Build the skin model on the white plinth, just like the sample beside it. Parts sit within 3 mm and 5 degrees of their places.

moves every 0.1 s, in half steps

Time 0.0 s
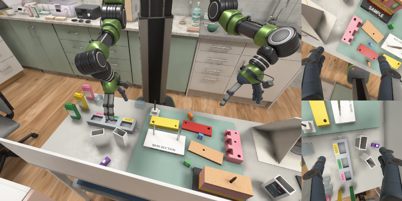C545 R465620363513596477469482407126t500425646i512574647m488574647e458553446 L592607359502599483401500486126t500575645i512426647m488426647e586547455

R499498502 L501498503t500499500i500501500m500501500
R499498504487500499500 L512500518500494500500t500491500i500509500m500509500
R500496506466502500500 L533502543500486500500t500488500i500512500m500512500
R500494511454504497500 L554510570502476501500t500489500i500511500m500511500
R499488513453508493500 L572516592502466501500t500489500i500511500m500511500
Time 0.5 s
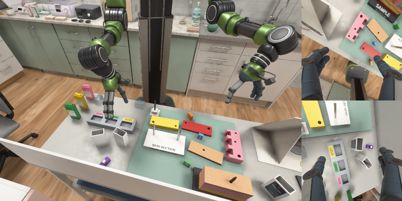C545 R465620363513591460468465412126t500425646i512574647m488574647e458558455 L598608366504599484403500477107t500563646i512439647m488439647e586551461

R498478512472514483500 L581522600504458501500t500489500i500511500m500511500
R496470511498520467500 L581528600504454501500t500489500i500511500m500511500
R492464510512528453500 L578530592506452502500t500489500i500511500m500511500
R489464511511534444500 L573530588506452502500t500489500i500511500m500511500
R490464515504540439500 L570528585504452501500t500495500i500504500m500504500
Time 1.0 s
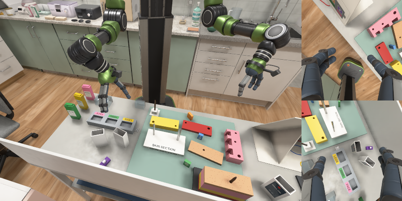C545 R464613365529584453443476421126t500425646i512574647m488574647e455561462 L615614387506599489416499445074t500546646i512455647m488455647e587560478

R489462522500544440500 L567526586504452501500t500479497i500516498m500516498
R490460526492546443500 L567524586504452501500t500495500i500504500m500504500
R492460527482546448500 L566524584504452501500t500479496i500517498m500517498
R494466528476542456500 L566526579504452501500t500508501i500495501m500495501
R493472523476534467500 L565526577503454503500
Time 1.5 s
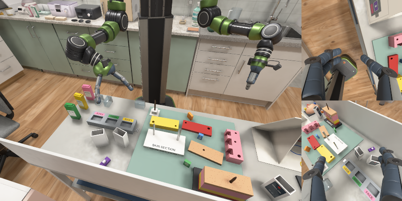C545 R463605370540564435416498446126t500425646i512574647m488574647e454566476 L630620404508600494441500419053t500534645i512465647m488465647e585564491

R495480518482524480500 L565528577503452503500
R496488509 L565526575501452503500i500496500m500496500
L563526576501452503500
L562526578501452503500
L563528580503452503500
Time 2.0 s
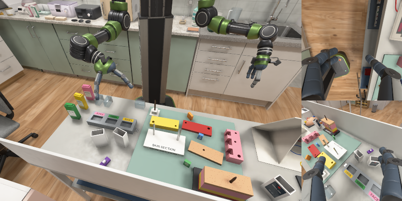C545 R462603371539558428412500453126t500425646i512574647m488574647e455567483 L643626421506600498473499404068t500543646i512458647m488458647e584566499

L565528581503452503500
L567528582501454503500
L568530584501454503500
L572530586501452503500
L575532589500452504500
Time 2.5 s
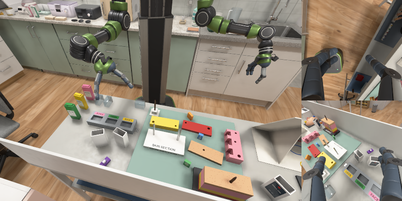C545 R462603371539558428412500453126t500425646i512574647m488574647e455567483 L658632438503600500508500400068t500543646i512458647m488458647e584567504

L579534595499452504500
L581536600499454502500
L578538597499458502500
L571536588499466502500
L552526565500476500500
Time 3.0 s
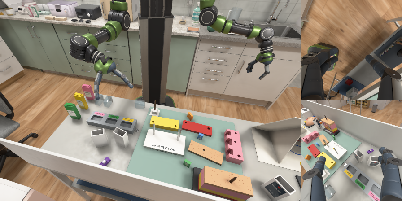C545 R462603371539558428412500453126t500425646i512574647m488574647e455567483 L673640456500600500536500407068t500543646i512458647m488458647e589566505

L529512537
L509504516
hold
hold
hold
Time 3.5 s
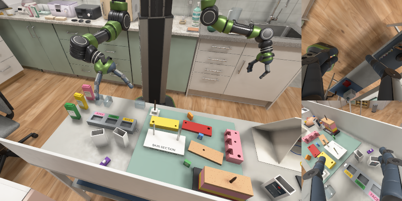C545 R462603371539558428412500453126t500425646i512574647m488574647e455567483 L677641461501600500541500409068t500543646i512458647m488458647e591566506

hold
hold
R499498504
hold
L497496501
R499500504
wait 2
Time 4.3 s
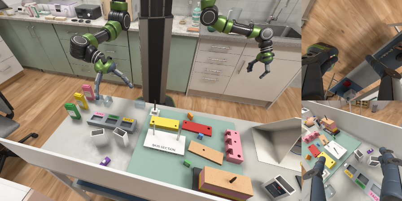C545 R462603371539558428412500453126t500425646i512574647m488574647e456567484 L677641461501600500541500409068t500543646i512458647m488458647e590566506

hold
B500499497
B501497488
B502494476
B502491464
B502487454
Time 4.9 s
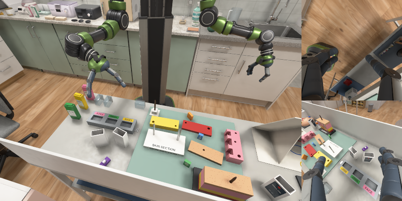C545 R451603374534558426409500459126t500425646i512574647m488574647e451567486 L671642450500600500535500406068t500543646i512458647m488458647e587566500

L495496502500500500500 B503485445
B504483437
B504481430
B504480425
B503480423
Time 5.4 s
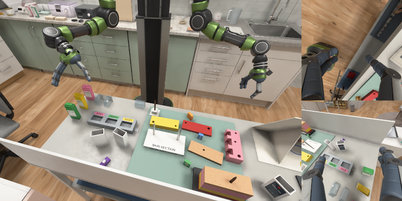C545 R411603388517558420402500479126t500425646i512574647m488574647e434567500 L642641415500600500515500401068t500543646i512458647m488458647e569566480

B503479422
B504479423
L499498504 B504480425
B503482430
B503483437
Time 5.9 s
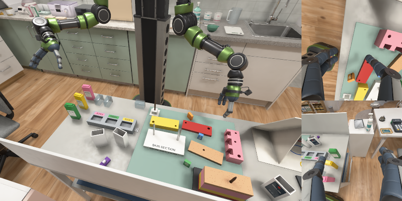C545 R362603424492558419401500510126t500425646i512574647m488574647e420567521 L590641378500600500483500401068t500543646i512458647m488458647e544566463

B503486446
B503488455
B502491465
B501494477
B501497489
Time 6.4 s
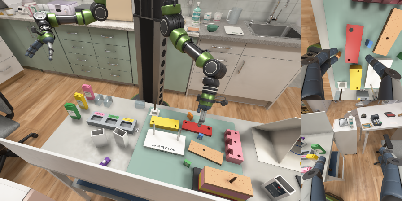C545 R342603447479558421403500525126t500425646i512574647m488574647e414567533 L560641366500600500468500405068t500543646i512458647m488458647e528566458

hold
hold
hold
hold
hold
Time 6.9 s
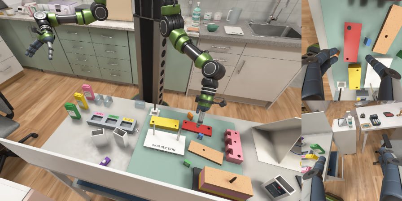C545 R342603447479558421403500526126t500425646i512574647m488574647e414567533 L560641365500600500468500405068t500543646i512458647m488458647e527566457

L501522503
L504546501
L506568502
L506574500
L506572502
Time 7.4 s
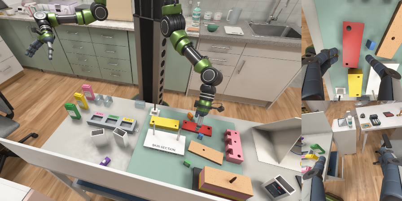C545 R341603447479558421403500526126t500425646i512574647m488574647e414567533 L560651365500600500468500405068t500543646i512458647m488458647e529565454

L503564503500498500500
L501540503
hold
L499504502
hold
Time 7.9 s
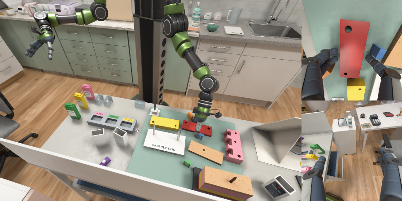C545 R342603447479558421403500526126t500425646i512574647m488574647e414567533 L561660365500600500469500405068t500543646i512458647m488458647e531563450

hold
hold
Lt500495500i500505500m500505500
hold
Li500505500m500505500
Lt500495500i500505500m500505500
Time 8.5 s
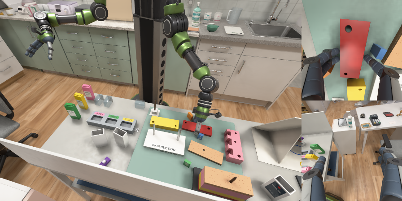C545 R342603447479558421403500526126t500425646i512574647m488574647e414567533 L561660365500600500469500405059t500538646i512463647m488463647e531563450

Lt500495500i500505500m500505500
Lt500495500i500505500m500505500
Lt500500499i500501500m500501500
Lt500494499i500504499m500504499
Lt500488497i500509498m500509498
Lt500483496i500512497m500512497
L499486502
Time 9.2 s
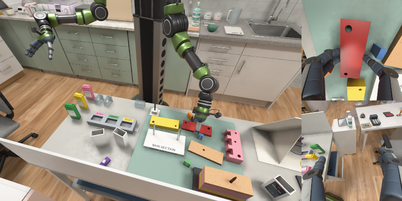C545 R342603447479558421403500526126t500425646i512574647m488574647e414567533 L561660365500600500469500405051t500534645i512466647m488466647e531563450

L499466502t500484497i500513498m500513498
L488438498
L471410493500496500500
L446398485500494500500
L424398481500494500500
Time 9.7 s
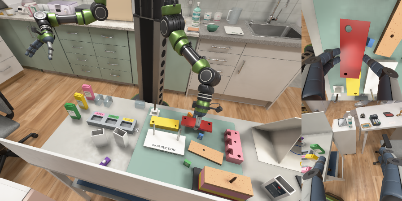C545 R342603447479558421403500526126t500425646i512574647m488574647e414567533 L556647364500600500470500405051t500534645i512466647m488466647e527566456

L408410477503494499500
L397422473503492499500
L398438471
L409456475500494500500
L434472483
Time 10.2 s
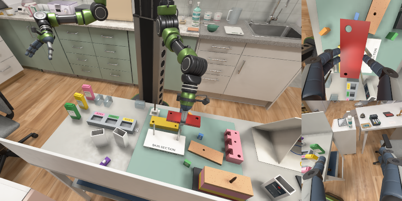C545 R341603447479558421403500526126t500425646i512574647m488574647e414567533 L536631358501600501475502403051t500534645i512466647m488466647e521567458

L462486492
hold
hold
L501498503499500502500
hold
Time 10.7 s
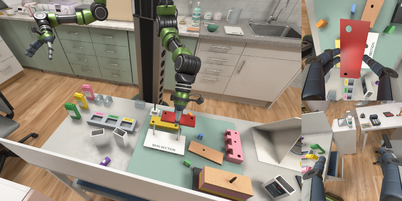C545 R342603447479558421403500526126t500425646i512574647m488574647e414567534 L531630357501600501475501403051t500534645i512466647m488466647e521566458

hold
L483500489
L466502476
L450502463
L443502459
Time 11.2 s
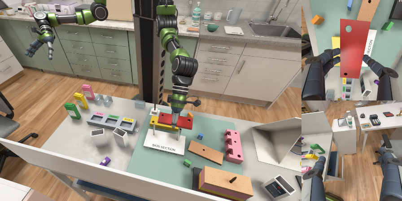C545 R342603447479558421403500526126t500425646i512574647m488574647e414567534 L526630353500600501475501403051t500534645i512466647m488466647e520566455

L446504462
L457504468
L472510483
L488516493
L497526501
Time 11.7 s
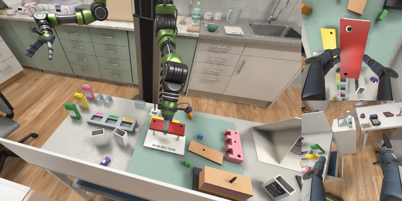C545 R341603447479558421403500526126t500425646i512574647m488574647e414567534 L518632347501600501475501403051t500534645i512466647m488466647e519564449

L501534503
L501550503
L501564503
L501576503
L501578503
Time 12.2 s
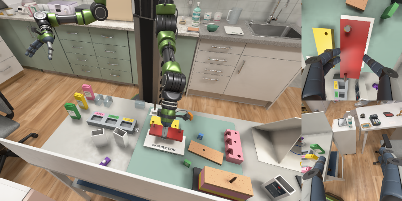C545 R341603447479558421403500526126t500425646i512574647m488574647e414567534 L518644347500600501475501403051t500534645i512466647m488466647e519563446

L501570503
L501554503
L501532503
L501514503
hold
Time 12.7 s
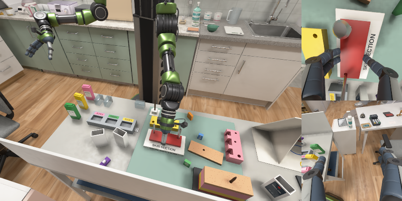C545 R342603447479558421403500526126t500425646i512574647m488574647e414567534 L518655347500600501475501403051t500534645i512466647m488467647e519562442

hold
hold
L499500502t500492499i500507499m500506499
Lt500499500i500501500m500501500
Lt500501500i500498500m500498500
L501496503t500503500i500497500m500497500
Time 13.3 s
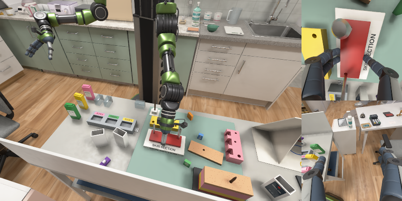C545 R342603447479558421403500526126t500425646i512574647m488574647e414567534 L518655347500600501475501403054t500536645i512465647m488465647e519562441

L501478503500508500500t500504500i500496500m500496500
L501456503500522500500t500506500i500494500m500494500
L500436504500554500500
L500428506499584502500t500503500i500497500m500497500
L501428509499608502500
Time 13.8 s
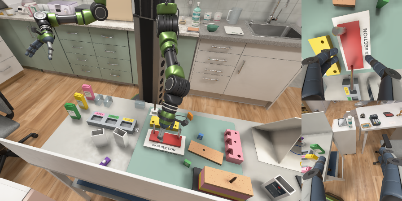C545 R341603447479558421403500526126t500425646i512574647m488574647e414567534 L518645348501600501445501417066t500542645i512459647m488459647e520563444

L501430509499620502500
L501436513499624502500
L501442520499624502500
L502456533501624503500
L503468542502624501500
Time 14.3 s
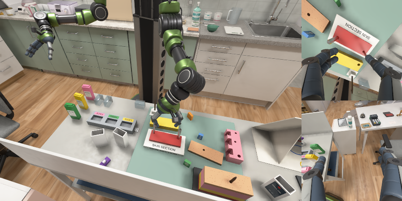C545 R341603447479558421403500526126t500425646i512574647m488574647e414567533 L518633352501600499400501493066t500542645i512459647m488459647e523560438

L502490550496624499500
L504508551491622495500
L501524552484620492500
L502532550479620488500
L502538546482620486500
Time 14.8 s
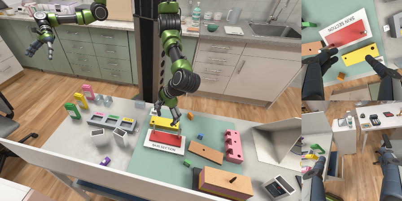C545 R342603447479558421403500526126t500425646i512574647m488574647e414567534 L519637362502599487433511573066t500542645i512459647m488459647e522561439

L500544545487622484500
L501550541498620484500
L501554541510616487500
L501550530523598490500
L502540522533574493500
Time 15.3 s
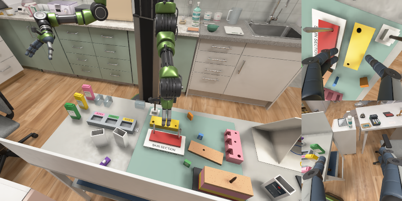C545 R341603447479558421403500526126t500425646i512574647m488574647e414567533 L519648370500600490509510599066t500542645i512459647m488459647e518561440

L501524513527544496500
hold
L500502504506506500500
hold
hold
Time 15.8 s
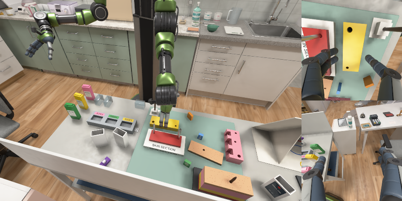C545 R342603447479558421403500526126t500425646i512574647m488574647e414567534 L519650371500600500523500597066t500542645i512459647m488459647e517557432

hold
L499508502
L499518502
L499524504
L499526504
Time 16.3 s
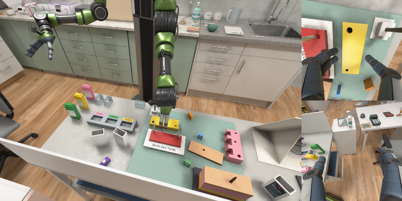C545 R341603447479558421403500526126t500425646i512574647m488574647e414567534 L519653371500600500523500597066t500542645i512459647m488459647e517556430

L499528502
L499524502
L501516503
hold
hold
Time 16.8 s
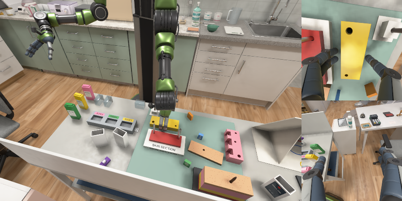C545 R341603447479558421403500526126t500425646i512574647m488574647e414567534 L519657371500600500523500597066t500542645i512459647m488459647e517553426

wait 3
Lt500495500i500505500m500505500
hold
Lt500495500
Lt500495500i500505500m500505500
Lt500495500i500505500m500505500
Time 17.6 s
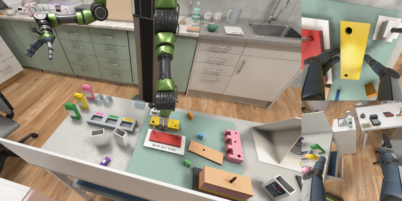C545 R342603447479558421403500526126t500425646i512574647m488574647e414567534 L519657371500600500523500597056t500537645i512464647m488464647e517553426

Lt500501500i500505500m500505500
Lt500497499i500502499m500502499
Lt500491499i500506499m500506499
Lt500484497i500510498m500510498
Lt500483497i500512498m500511498
L499486502496500500500i500513497m500513497
L499462502489500500500t500484496
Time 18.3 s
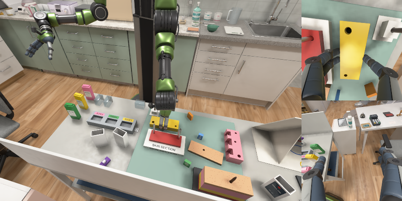C545 R341603447479558421403500526126t500425646i512574647m488574647e414567534 L519657371500600500523500597051t500534645i512466647m488466647e517554426

L501440503478494502500
L502424507464486503500
L501420509454478503500
L500412506452462507500
L501404503460430515500
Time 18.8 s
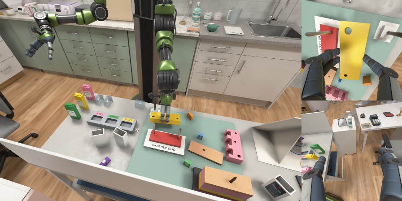C545 R342603447479558421403500526126t500425646i512574647m488574647e414567534 L519643371500597475511525596051t500534645i512466647m488466647e518565452

L501398496473400526500
L502400494484382535500
L503406493496376539500
L503412493504374540500
L504416489515374540500
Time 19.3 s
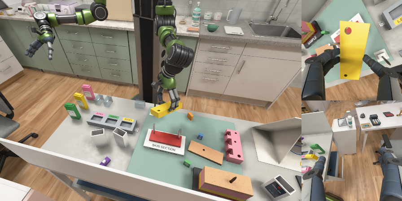C545 R341603447479558421403500526126t500425646i512574647m488574647e414567533 L519624370505593465439531573051t500534645i512466647m488467646e519567463

L503420486527376536500
L505426481537378532500
L506430474543378527500
L506450468539376522500
L507492464527372515500
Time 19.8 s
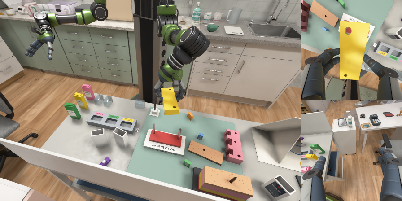C545 R341603447479558421403500526126t500425646i512574647m488574647e414567533 L521607365503600494401502487051t500534645i512466647m488466646e522566454

L506536468512368507500
L505570476504366501500
L503586486498372499500
L503590493496384499500
L501580496496408499500
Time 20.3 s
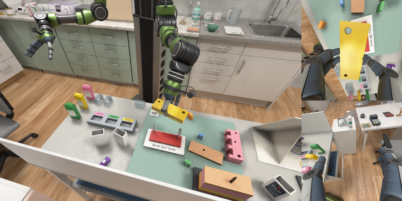C545 R342603447479558421403500526126t500425646i512574647m488574647e414567534 L521618360500600503446503416051t500534645i512466647m488466646e520567459

L501552498496444499500
hold
L501506503
hold
hold
